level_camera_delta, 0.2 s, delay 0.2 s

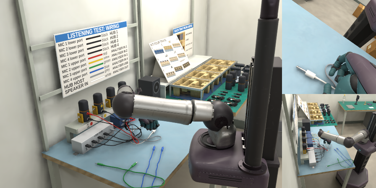R 13 689 1309, 2 98 19, 90 7 -43, 8, tips 18 30 106, 18 64 108, 6 43 74, -10 40 66, -22 39 60. Base. Camera 729, -2 35 94, 100 4 0

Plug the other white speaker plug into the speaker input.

R501504501500501500499t500501500i500499499m500500500l500500500 B500500500
